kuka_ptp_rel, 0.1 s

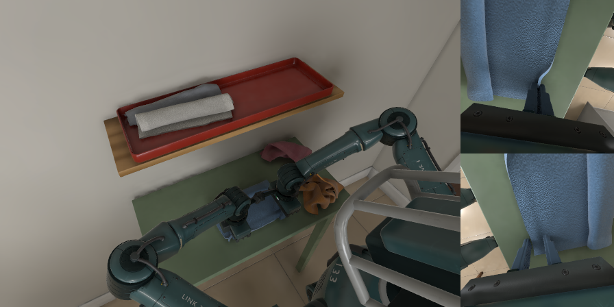R joints 112 17 -118 107 -77 64 -7, 398 -31 16, 3 1 -100, 100 1 3, 26. L joints 109 39 -116 118 95 -71 -15, 396 142 16, 4 1 -100, -100 1 -4, 4. Torso joints 250. Base. Camera 53 316 836, 60 -29 -75, -44 -90 -1

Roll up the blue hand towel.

R: PTP_REL {A1 -0.07, A2 -0.02, A3 -0.01, A4 -0.15, A5 -0.01, A6 0.00, A7 -0.09}
R: GRIP(17.4)
